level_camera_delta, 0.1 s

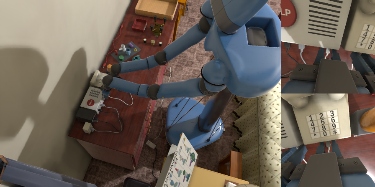R -260 1419 891, -28 96 8, 29 0 96, 26. L -288 1422 791, -19 98 6, 30 0 95, 26. Base. Camera 1470, -2 87 49, 100 3 0

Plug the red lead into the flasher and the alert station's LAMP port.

R501496500 L501495500
